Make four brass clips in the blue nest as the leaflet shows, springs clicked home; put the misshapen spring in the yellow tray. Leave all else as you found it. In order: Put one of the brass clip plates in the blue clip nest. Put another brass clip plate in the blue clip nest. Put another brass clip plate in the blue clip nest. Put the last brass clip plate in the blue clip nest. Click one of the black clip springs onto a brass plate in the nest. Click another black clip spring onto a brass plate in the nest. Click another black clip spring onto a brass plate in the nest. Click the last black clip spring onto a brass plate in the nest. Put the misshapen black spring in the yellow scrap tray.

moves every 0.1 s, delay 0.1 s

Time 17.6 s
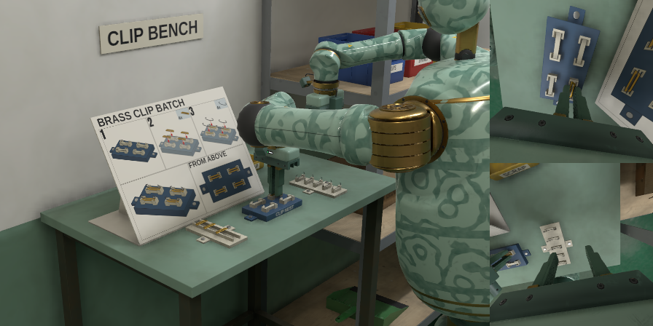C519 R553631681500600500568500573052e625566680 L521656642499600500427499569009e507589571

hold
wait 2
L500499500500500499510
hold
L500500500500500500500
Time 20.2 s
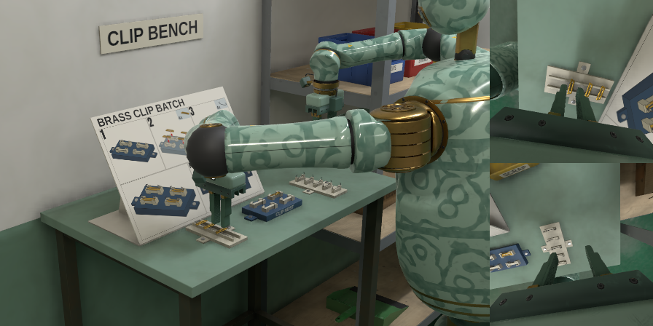C519 R553631681500600500568500573052e625566681 L487654593499600499427500568019e486586521

hold
L501505499
L501510499500501500500
L501509500
L500505500
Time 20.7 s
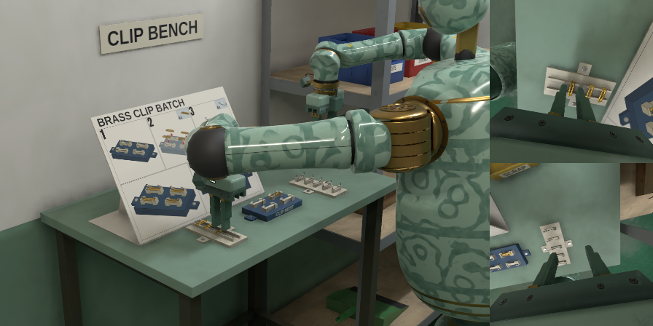C519 R553631681500600500568500573052e625566680 L487657593499600499427500569019e486588521

L500502500
hold
hold
L501500499500500500490
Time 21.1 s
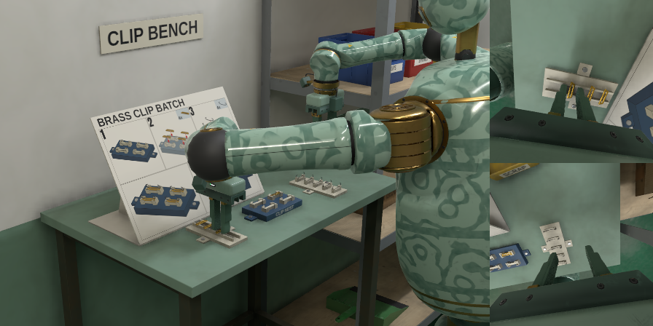C519 R553631681500600500568500573052e625566680 L487658593499600499427500569019e486588521

hold
hold
L500500500
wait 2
L501494500
L501487501
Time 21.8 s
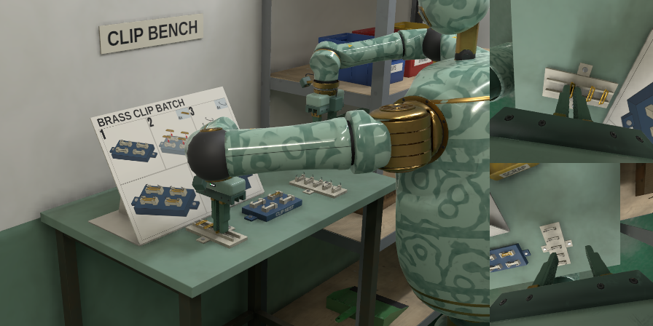C519 R553631681500600500568500573052e625566680 L487658593499600499427500569009e486588521

L504479507501500501500
L510476515501500503500e500484514
L517482527500501505500
L522490538500501506500
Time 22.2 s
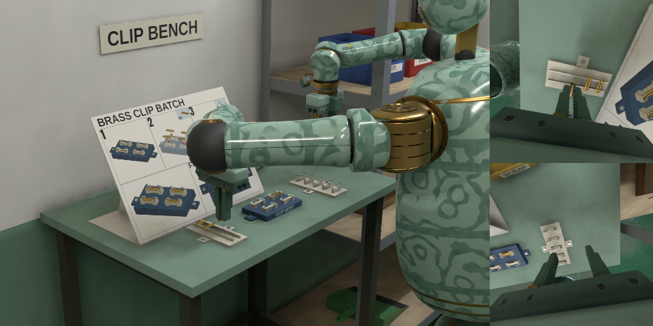C519 R553631681500600500568500573052e625566680 L490649598496600500427497569009e487582527

L524496542500500506500
L524498543500500507500
L524500540501500507500
L522501537501500507500
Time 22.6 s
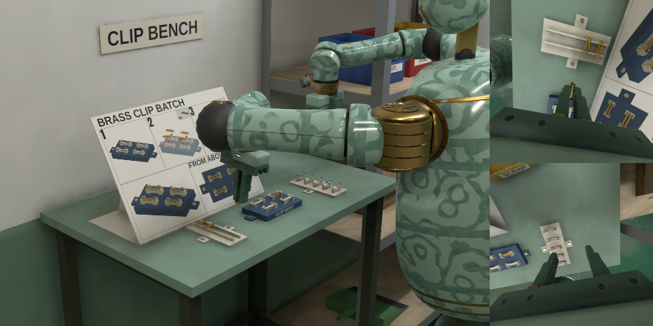C519 R553631681500600500568500573052e625566680 L501647616486599500428490569009e492581548

L518502531501501506500
L514504524501501506500
L508507514501500506500
L504509505501500504500
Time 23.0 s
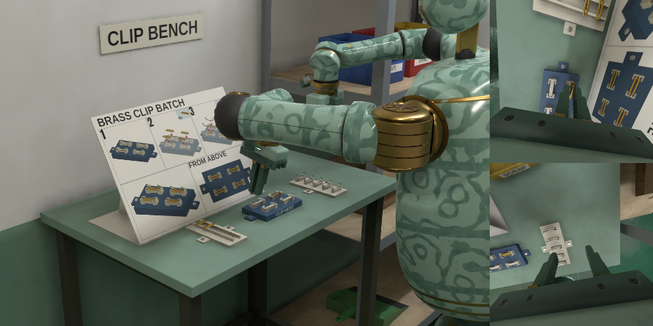C519 R553631681500600500568500573052e625566680 L508649629477597501430483569009e498581560

L501506501
hold
hold
hold
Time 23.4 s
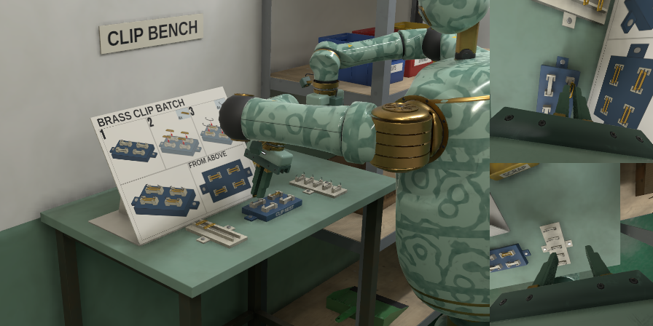C519 R553631681500600500568500573052e625566680 L508651630474597502431480569009e499582561

L501504499
L501508499500500501500
L500507499
L500505500
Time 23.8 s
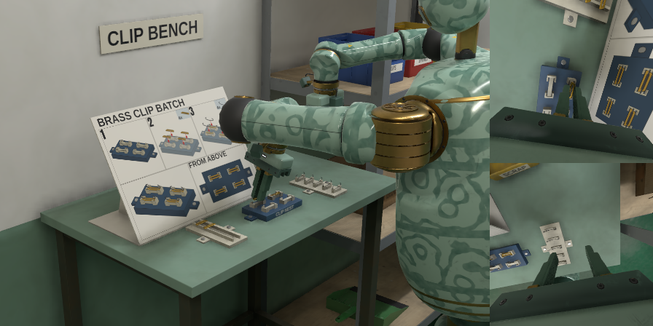C519 R553631681500600500568500573052e625566680 L509654629473596502431480569009e499584561

hold
L501501500
L503500500
L504500500499500499500
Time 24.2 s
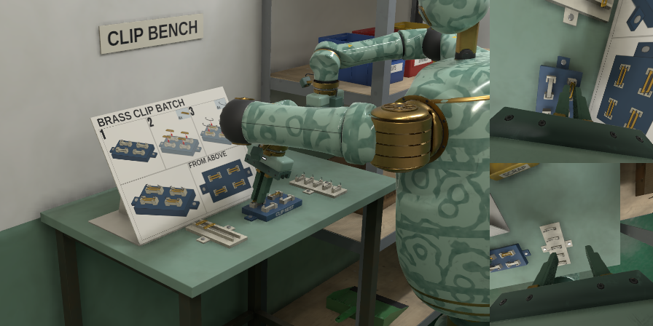C519 R553631681500600500568500573052e625566680 L509655630473596502431480569009e499585561

L502500500496499495500
L502500500492498490500
L501500500495498487500
L501501501500499487500
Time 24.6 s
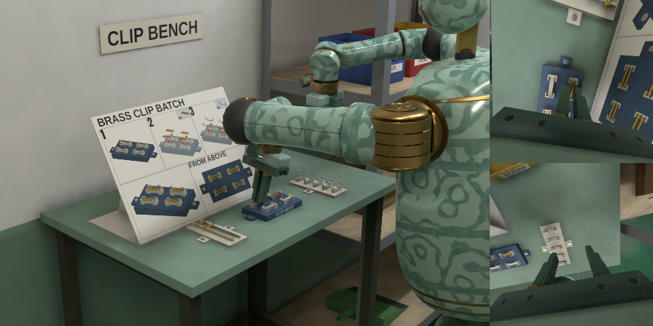C519 R553631681500600500568500573052e625566680 L509655630486599493428495569009e500586563

L500501500504500489500
L500500500506500492500
L500500500505500496500
hold
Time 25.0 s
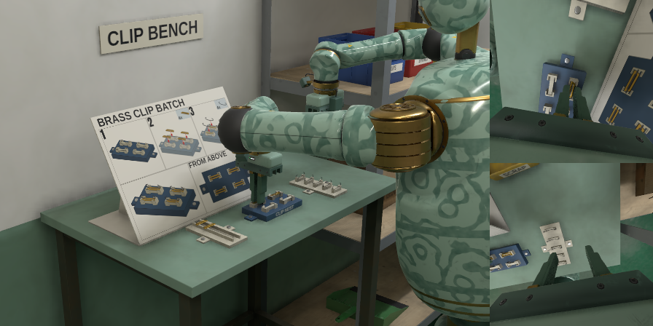C519 R553631681500600500568500573052e625566680 L509655630499600499427500569009e498589558

hold
L500499500500500501509
hold
L501499500500500500500
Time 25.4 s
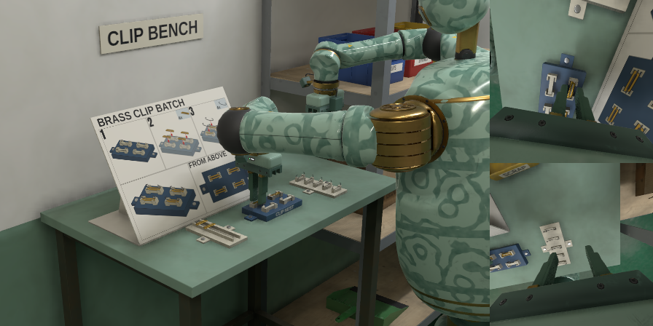C519 R553631681500600500568500573052e625566680 L509655630498600500427499569018e498588558

hold
hold
L500494499
L499488498
L492485491
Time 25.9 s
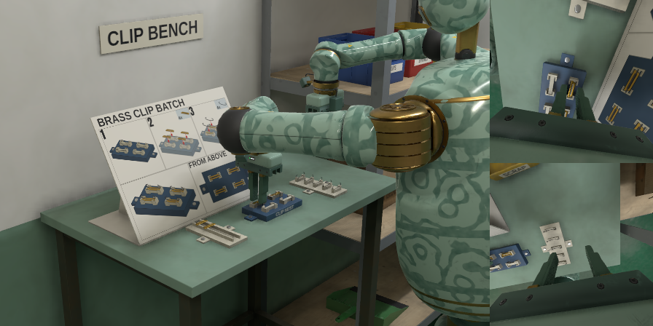C519 R553631681500600500568500573052e625566680 L509654630498600500427499569018e497587558

L484485482
L476490473
L471496467
L468498465
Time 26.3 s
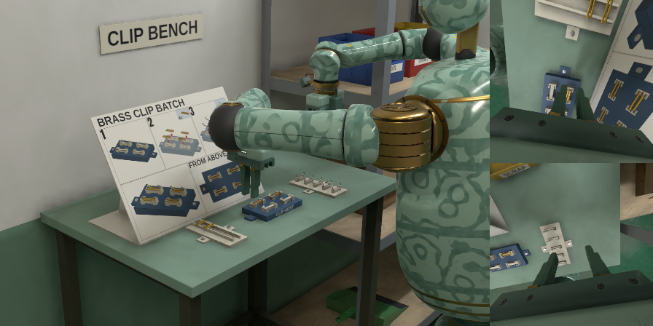C519 R553631681500600500568500573052e625566680 L501649621498600500427499569018e491585546

L468499464
L470500466
L472502469
L478506475
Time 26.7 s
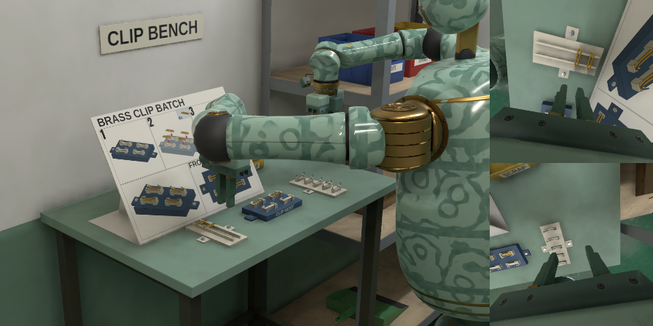C519 R553631681500600500568500573052e625566680 L487649606499600500427499569018e487585531

L483508480
L490509489
L497510496
L501506500
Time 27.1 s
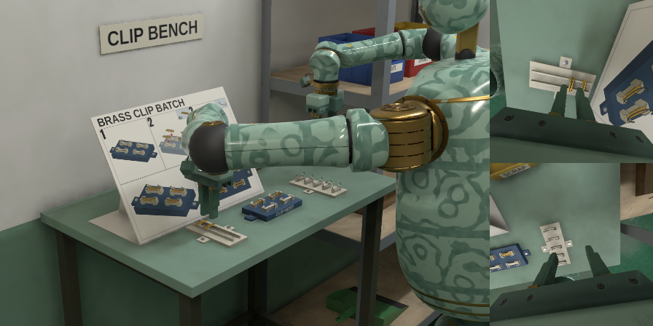C519 R553631681500600500568500573052e625566680 L480653599499600499427500569018e487588527

L501501500500500500500
L500500500
hold
L501500500
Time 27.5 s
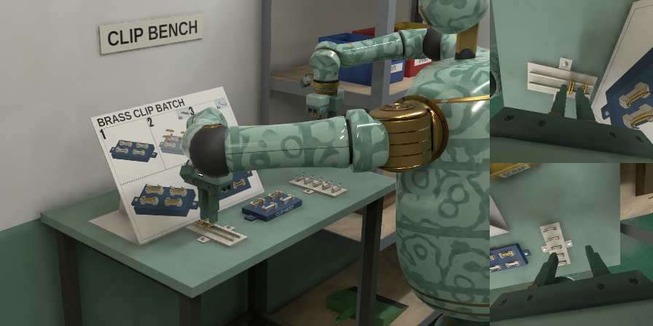C519 R553631681500600500568500573052e625566680 L480654599499600499427500569018e487588527

L501505500
L501509499
L500509499
L500506500
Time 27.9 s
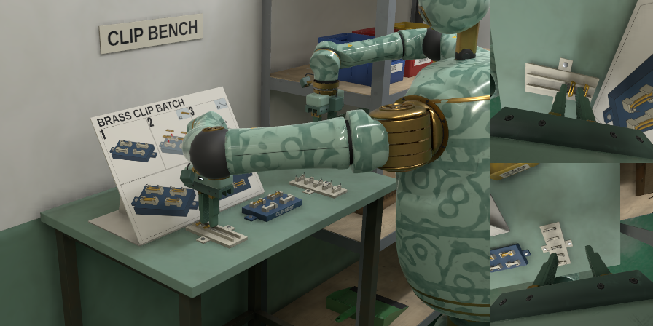C519 R553631681500600500568500573052e625566680 L480657599499600499427500569018e487590527

hold
hold
L501501500500500500491
hold
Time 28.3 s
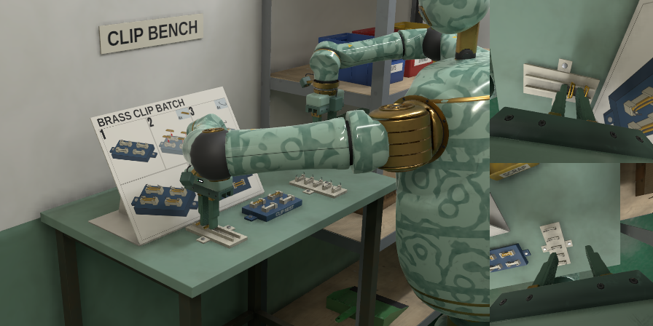C519 R553631681500600500568500574052e625566680 L480658599499600499427500569009e487590527

hold
L500501500500500500497
hold
hold
L500495499e499494499
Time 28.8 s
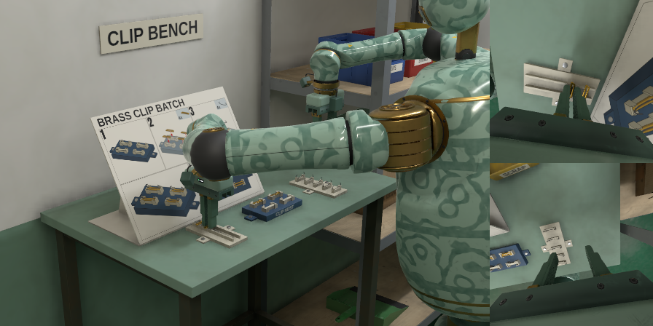C519 R553631681500600500568500573052e625566680 L480658599499600499427500569008e487590527

L501488500
L506480504500500501500
L513477509500501502500
L523482518500501503500
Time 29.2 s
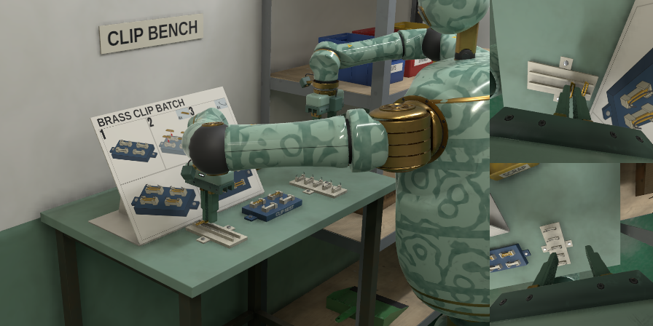C519 R553631681500600500568500573052e625566680 L482652600498600499427499569008e487585529

L531488525500500504500
L536494528500500505500
L537498528501500505500
L536500528501500504500
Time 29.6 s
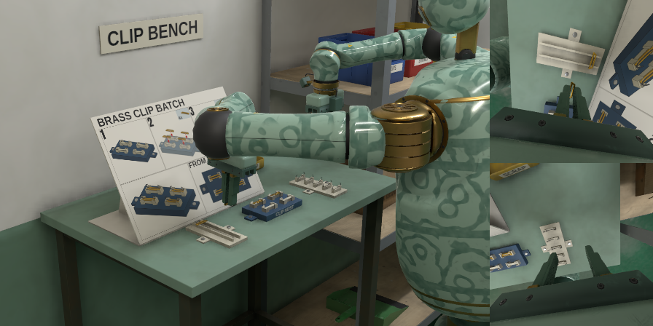C519 R553631681500600500568500573052e625566680 L496647611491600499428494569008e489582541

L536500528500501504500
L536499528500501505500
L536499528501500505500
L534500526501500504500
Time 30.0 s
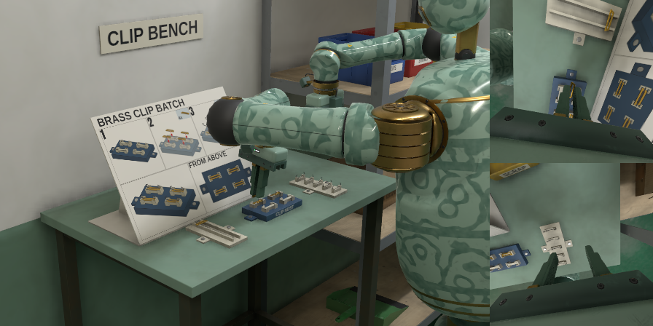C519 R553631681500600500568500573052e625566680 L512647624484599500429488569008e497581557

L532501524500500504500
L527502521501500505500
L520504516501501505500
L512507509501501503500
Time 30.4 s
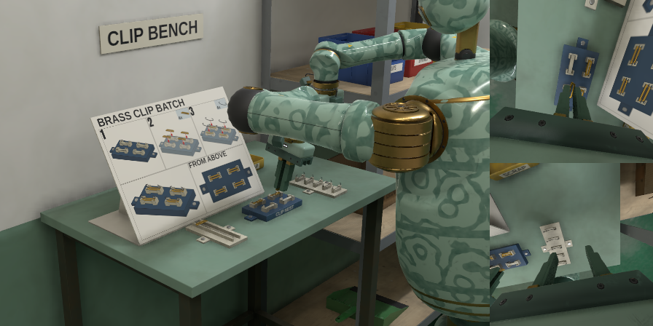C519 R553631681500600500568500573052e625566680 L525648634477597501430482569008e506581570

L505509503501500502500
L501506500
hold
hold
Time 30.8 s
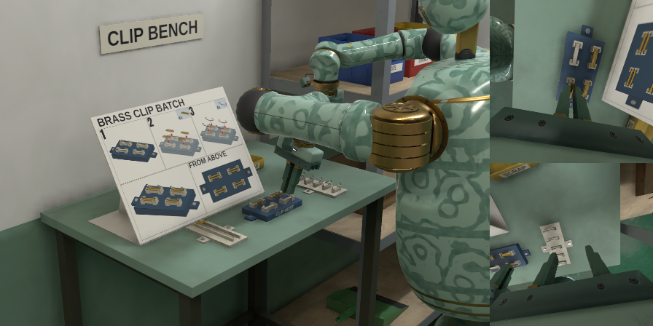C519 R553631681500600500568500573052e625566680 L527651635474597502431480569008e507582571

L500504499
L500508499
L500507500499500501500
L500504500
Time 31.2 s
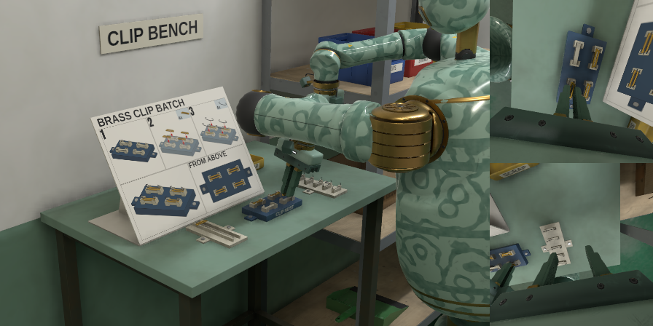C519 R553631681500600500568500573052e625566680 L527654635474597502431480569008e507584572

hold
L501500499
L503500500
L504500501500500499500
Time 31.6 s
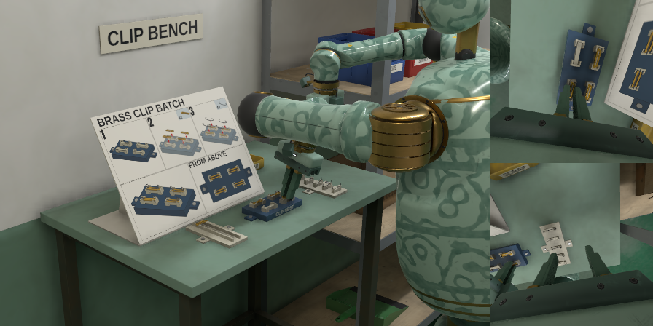C519 R553631681500600500568500573052e625566680 L527654635473596501431480569008e508584572

L502500500496499495500
L502500500492498490500
L501500500495498487500
L501501501500499486500
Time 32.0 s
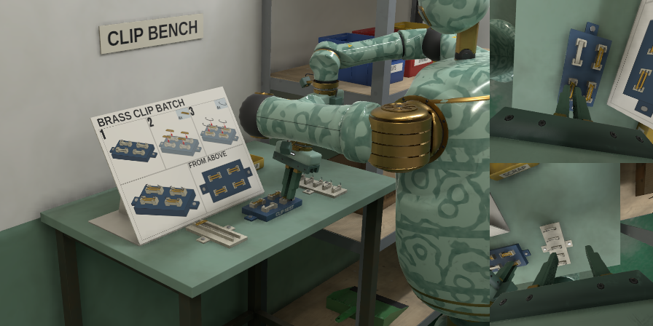C519 R553631681500600500568500573052e625566680 L527655636483598493428492569008e508586572

L500501501504500489500
L500500501507500493500
L500500500505500496500
hold
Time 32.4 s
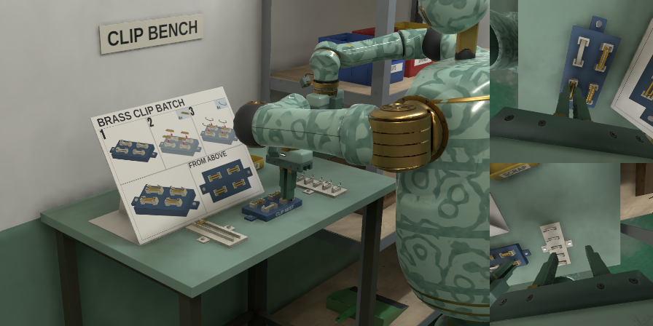C519 R553631681500600500568500573052e625566680 L527655636498600499427499569008e504589567

hold
hold
L501499500500500500511
hold
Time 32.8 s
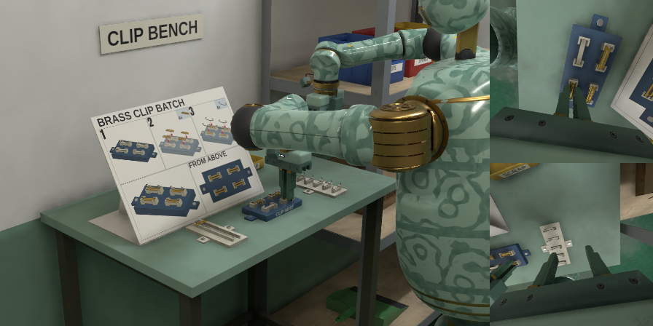C519 R553631681500600500568500573052e625566680 L527655636499600499427500569010e504589567

hold
hold
L500499500
L500494500
L499488499
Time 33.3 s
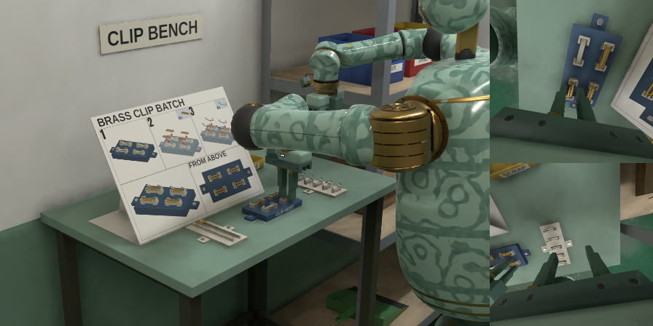C519 R553631681500600500568500573052e625566680 L528654636499600499427500569019e504588568

L491486493
L481486487
L471490481
L465495476
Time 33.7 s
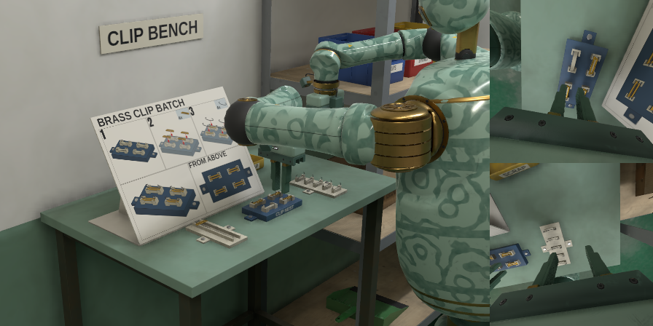C519 R553631681500600500568500573052e625566680 L520649631499600499427500569019e499585561

L461498475
L461499475
L461500475
L461500475
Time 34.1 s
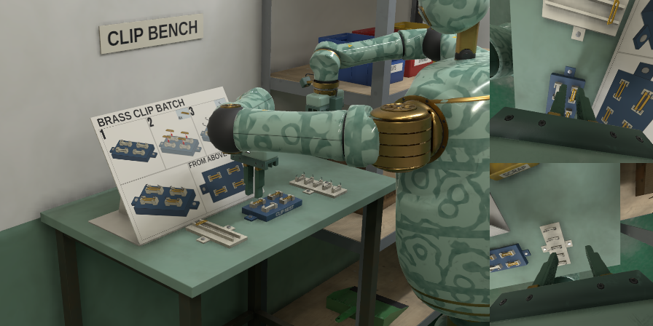C519 R553631681500600500568500573052e625566680 L502649620499600499427500569019e492586548

L461500474
L462500475
L463500476
L466501478500499501500
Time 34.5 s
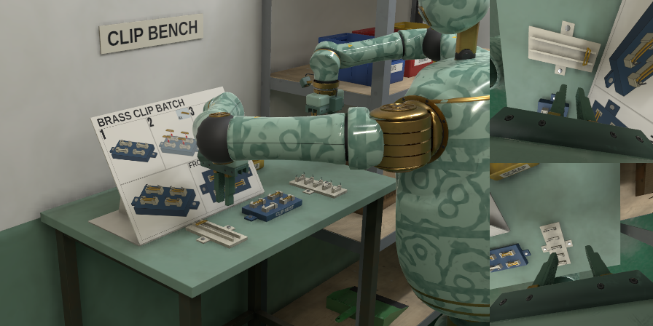C519 R553631681500600500568500573052e625566680 L485649610500600499427501569019e489587537

L472505482
L479508486
L489510492
L496510497
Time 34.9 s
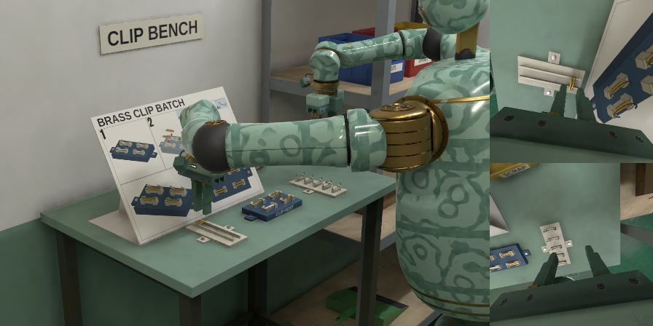C519 R553631681500600500568500573052e625566680 L475652604499600499427500568019e488589532

L500506500
hold
hold
hold
L501505500501501500500
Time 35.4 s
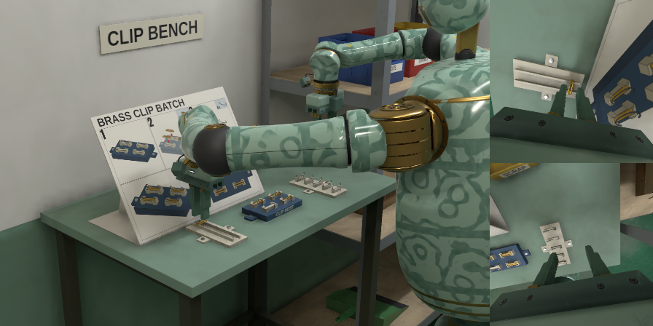C519 R553631681500600500568500573052e625566680 L475654604499600499427500568019e488590532

L501510500
L501509499
L501505500
L501502500
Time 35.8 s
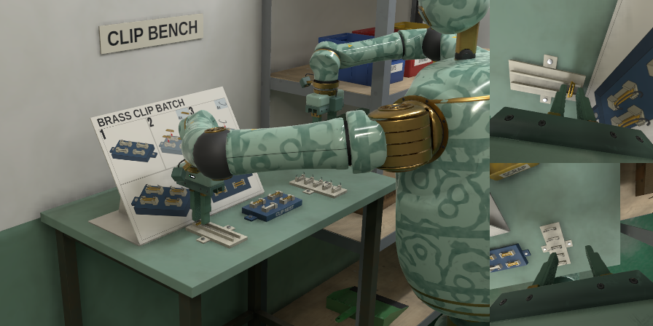C519 R553631681500600500568500573052e625566680 L476657604499600499427500569019e488592532

hold
hold
L500500500500500500490
hold
hold
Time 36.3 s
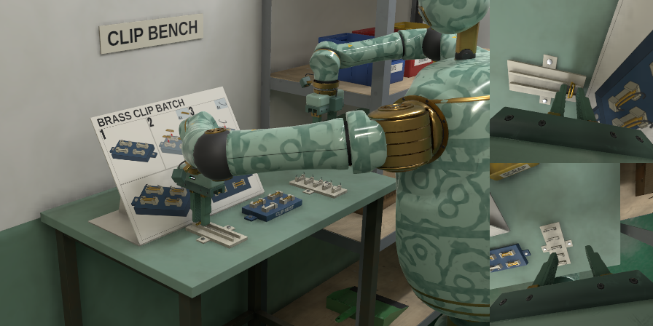C519 R553631681500600500568500573052e625566680 L476658604499600499428500569008e488592532

L501500499500500500497
Le499497500
hold
hold
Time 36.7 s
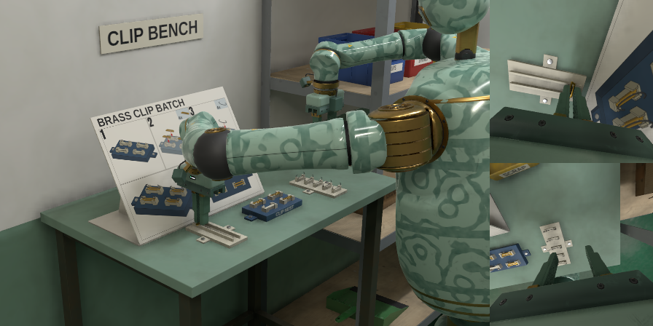C519 R553631681500600500568500573052e625566681 L476658604499600499428500569008e488591532

hold
L500494500
L501487500
L509479504500500501500
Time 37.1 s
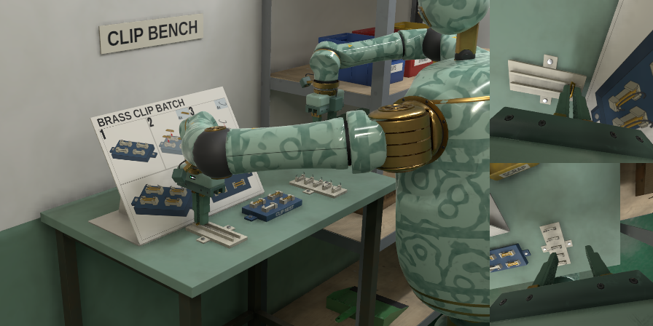C519 R553631681500600500568500573052e625566681 L476656604499600499427500569008e488590532

L518475509500500503500
L531482515500500505500
L542490520500500506500
L546496522500501506500
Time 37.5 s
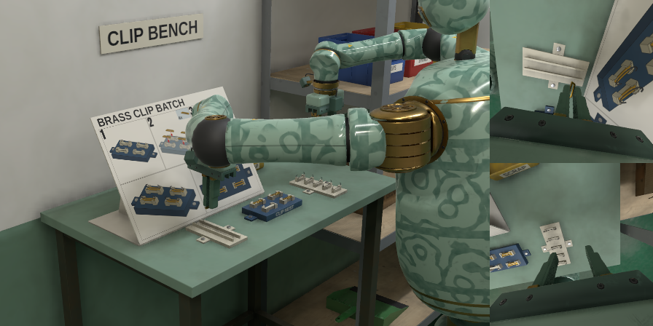C519 R553631681500600500568500573052e625566680 L486648609493600500428495569008e488585537

L547499522500501506500
L544500522500500506500
L541501520500500506500
L535502517501501506500
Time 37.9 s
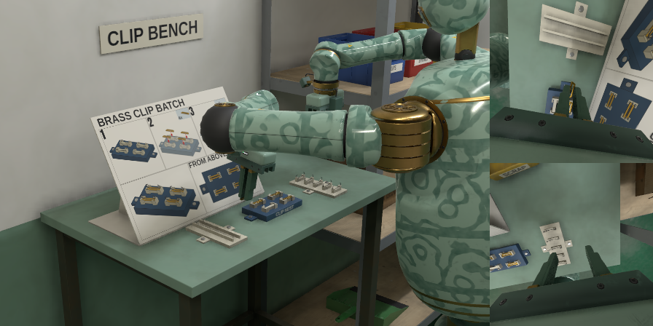C519 R553631681500600500568500573052e625566680 L506647618483599500429487569008e493582551

L526504512501501506500
L516507507500500505500
L507509503500500503500
L502506500
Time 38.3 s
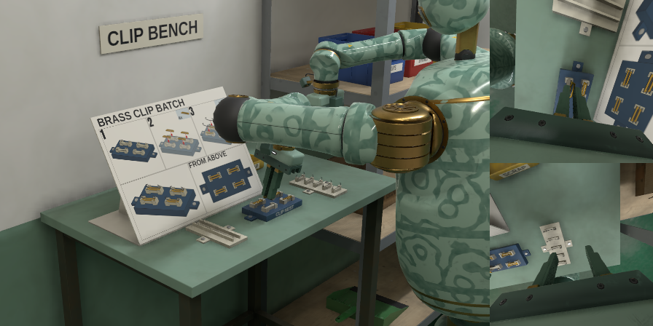C519 R553631681500600500568500573052e625566680 L515650623474597501431481570008e497583558

L500502499
L500500499501500500500
hold
hold
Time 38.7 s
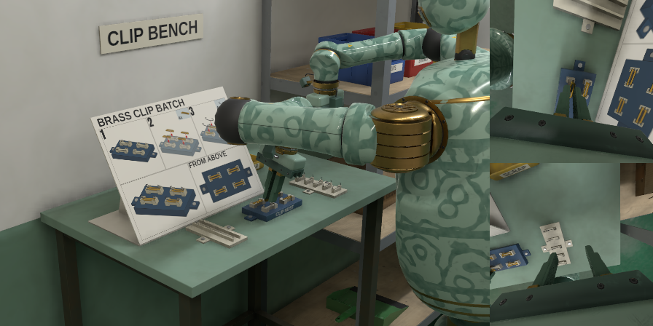C519 R553631681500600500568500573052e625566680 L515651623474597502431480569008e497583558

L500503500
L500507500499500501500
L501507500
L501505500
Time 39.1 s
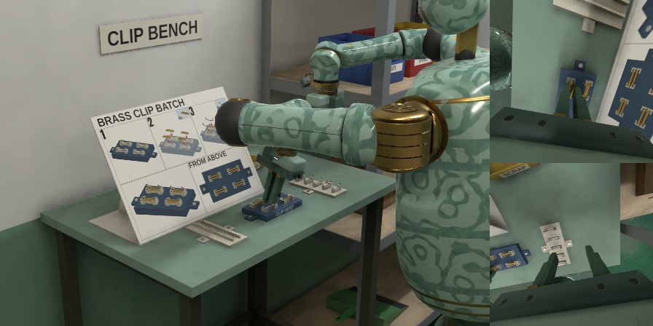C519 R553631681500600500568500573052e625566681 L515653623473596501431480570008e497585558

hold
L501501499
L503500500
L503500500500500499500
